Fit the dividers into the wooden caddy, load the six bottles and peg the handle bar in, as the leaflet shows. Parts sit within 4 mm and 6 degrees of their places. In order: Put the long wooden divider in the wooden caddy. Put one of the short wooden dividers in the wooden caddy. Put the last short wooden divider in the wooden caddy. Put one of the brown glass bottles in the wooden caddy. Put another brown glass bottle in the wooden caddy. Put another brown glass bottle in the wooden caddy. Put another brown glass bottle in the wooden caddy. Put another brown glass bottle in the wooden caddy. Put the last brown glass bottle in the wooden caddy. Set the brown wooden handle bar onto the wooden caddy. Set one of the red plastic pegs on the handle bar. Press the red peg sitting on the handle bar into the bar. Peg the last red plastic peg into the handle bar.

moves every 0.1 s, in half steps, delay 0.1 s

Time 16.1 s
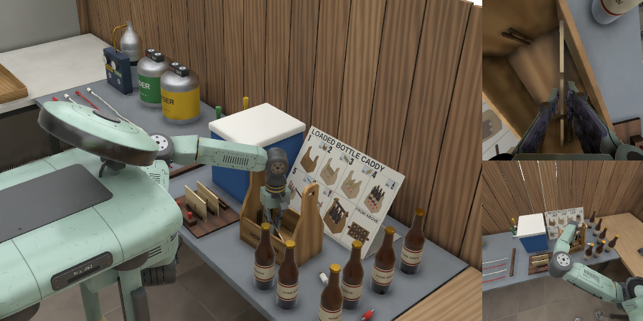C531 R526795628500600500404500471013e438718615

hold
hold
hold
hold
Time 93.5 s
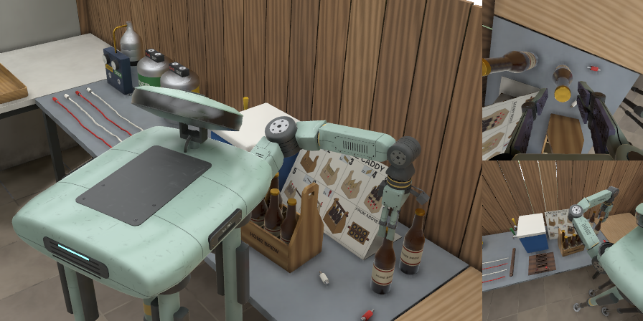C531 R604759579499600500446500416052e530713629

R500522500
R500506500
hold
R500500500500500500460
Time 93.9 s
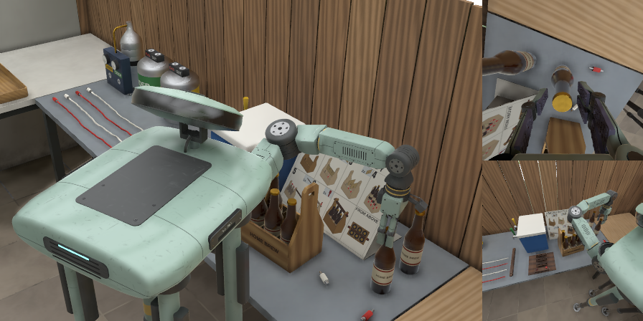C531 R604764579499600500446500416052e531715630

R500500500500500500460
R500500500500500500460
R500500500500500500460
R500500500500500500460
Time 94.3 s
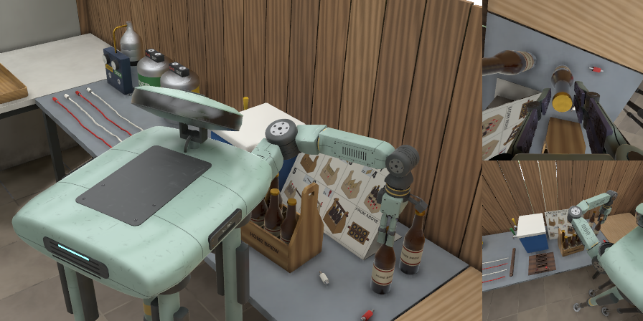C531 R604764579499600500446500416036e531715630

hold
hold
hold
hold
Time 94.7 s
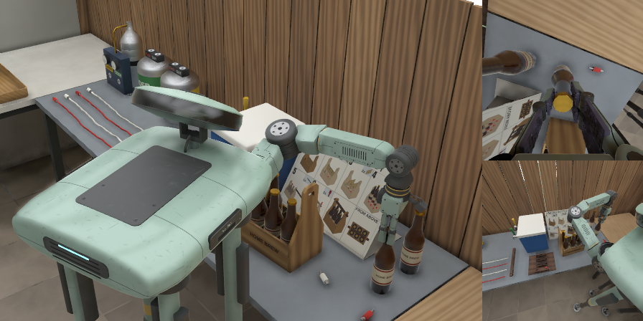C531 R604764579499600500446500416028e531715630

hold
hold
hold
R500482500
R500464503
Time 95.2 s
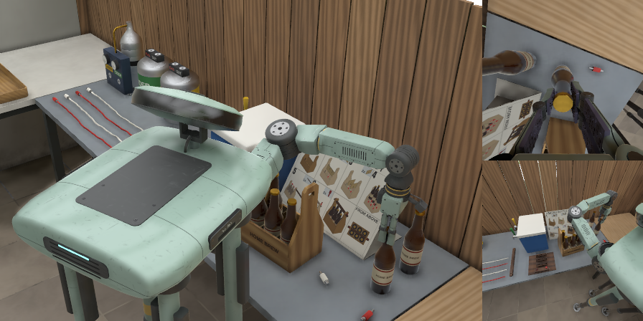C531 R604764579499600500446500416028e531715630

R493456513
R483458525500502497500
R473450547500504500500
R465440561500504500500
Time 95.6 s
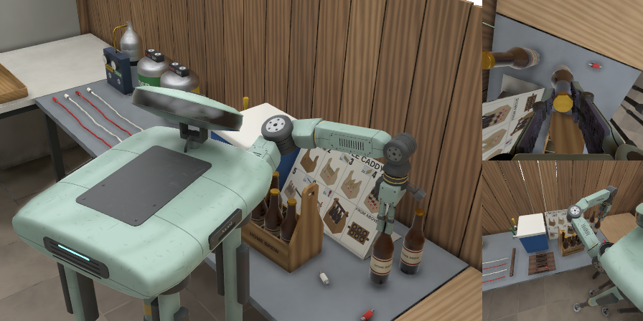C531 R602755583500600500445500416028e528712630

R459436569500504500500
R456438575500504500500
R456440575500506500500
R453442575
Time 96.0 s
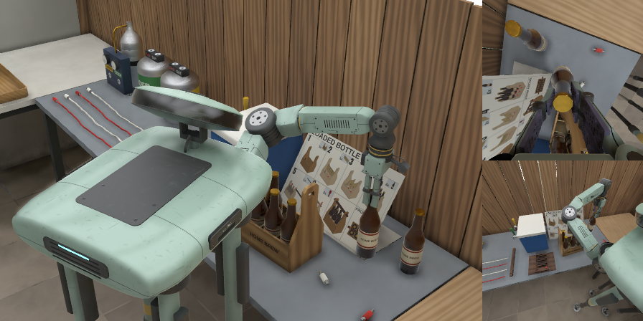C531 R594744597500600500443499418028e516708635

R452444576501506499500
R449448576501506499500
R446454576500506500500
R443458576501506501500
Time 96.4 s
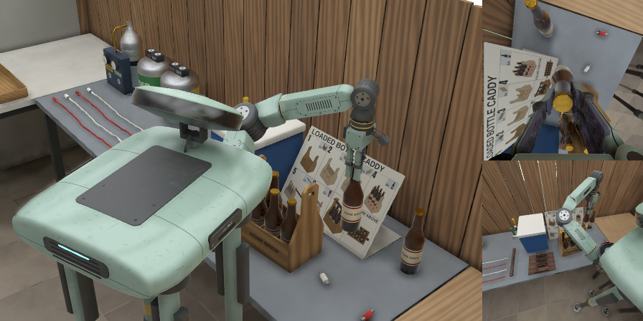C531 R582731615500600500439500421028e504706639

R436464575501508501500
R432470568500510500500e431492507
R426478556500510500500e421488503
R424488537500508500500e421492500
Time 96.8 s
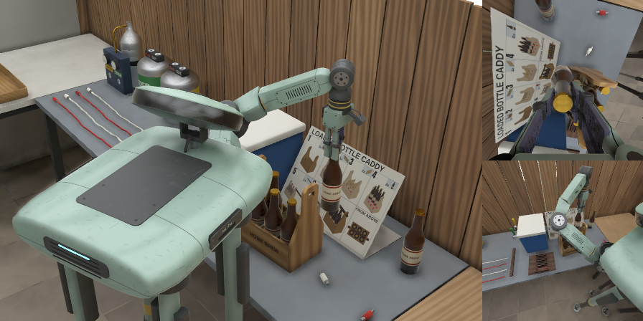C531 R567724631500600500434500425028e490705641

R425500513500508500500e426504503
R435512489499510501500e439512504
R452524463500508503500
R470534448501506501500
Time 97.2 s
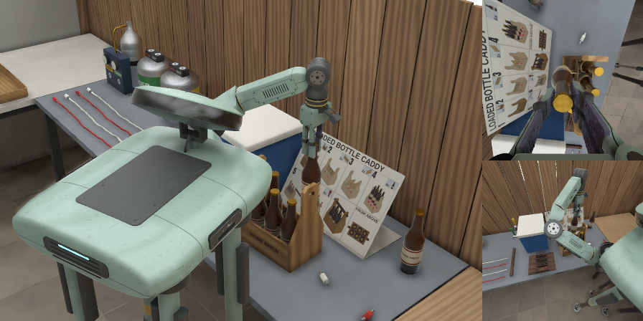C531 R552726633500600500429500430028e474706642

R485538453500504500500
R493536470497504500500
R499522484
R500504494
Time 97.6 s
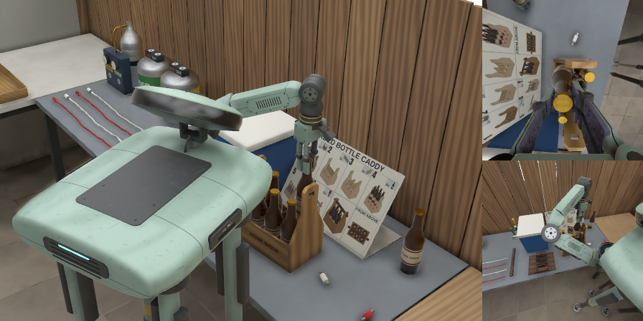C531 R549734624500600500426500432028e468710643

hold
hold
R503508497
R508518494
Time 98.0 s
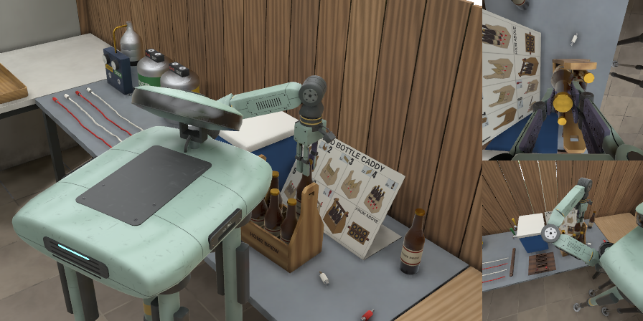C531 R549734624500600500426500432028e469710643

R507524496500500503500
R503524497
R499526499
R500530500
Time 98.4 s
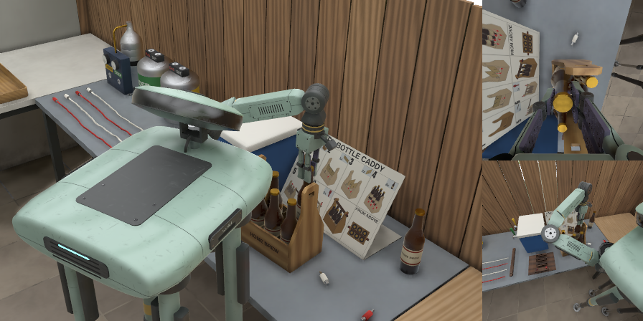C531 R550741623499600500426499432028e469712644

R500540500
R500550500
R499552499e484510501
R499550499e479492493
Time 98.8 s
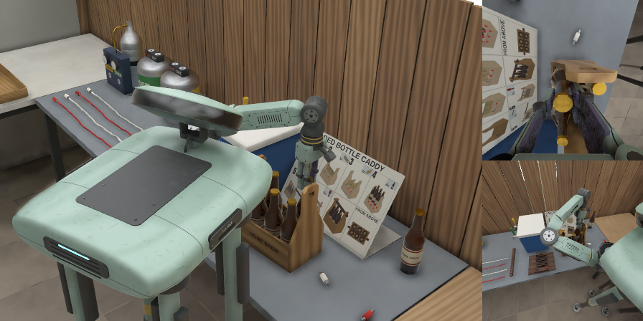C531 R550751623499600500426499432028e468717646

R500538500e484494496
R500526500e493504501
R500520500e497508503
R500518500
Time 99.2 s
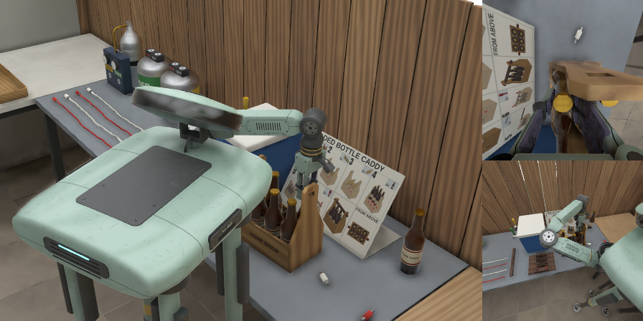C531 R550760623499600500426499432028e465717645

R500508500
hold
hold
R500502500500500500514
hold
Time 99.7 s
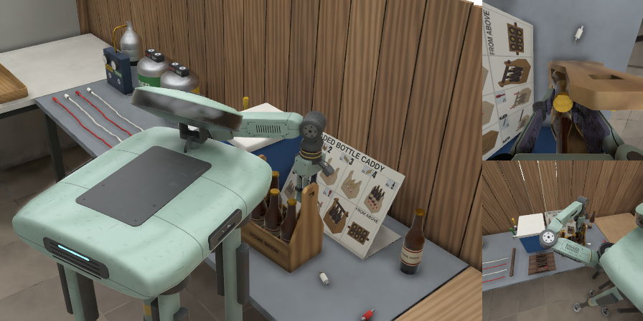C531 R550762623499600500426499432028e465718646

hold
hold
hold
hold
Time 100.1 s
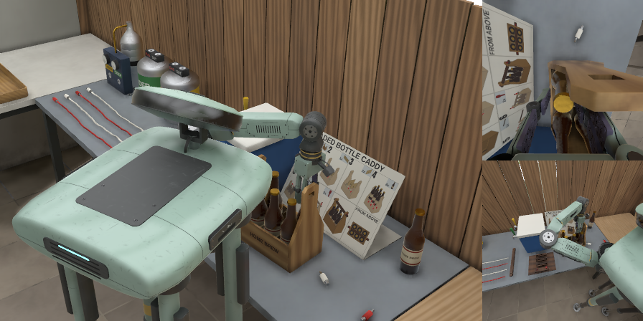C531 R550762623499600500426499432042e465718646

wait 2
R500478500
R500458500500500500510
R500444500
R501440504
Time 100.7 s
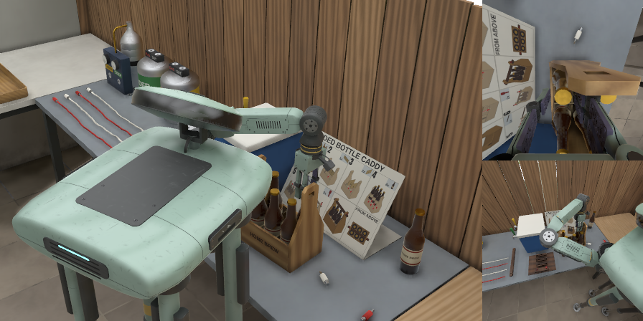C531 R550756623499600500427499432044e465716645

R507438521499504499500
R514442537497508497500
R528450542497508497500
R545460534497508497500
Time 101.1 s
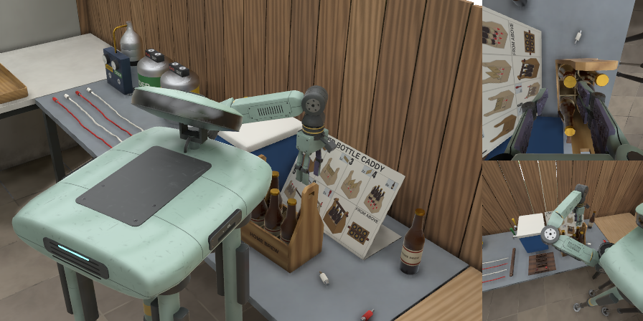C531 R552742629501600498424499435052e467712644

R571468514
R591472497
R599480483503498500500
R602486472
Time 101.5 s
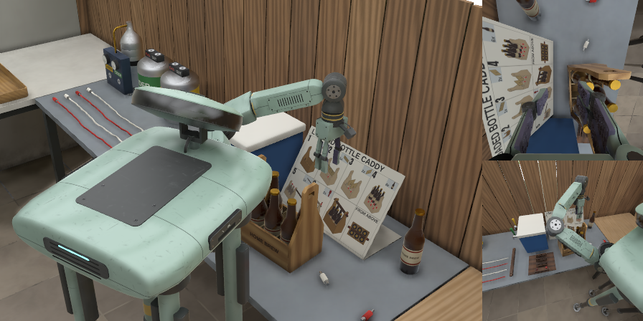C531 R569735631501600497422499437052e482708643

R599494463503496500500
R599500458
R596502455504498499500
R595506451
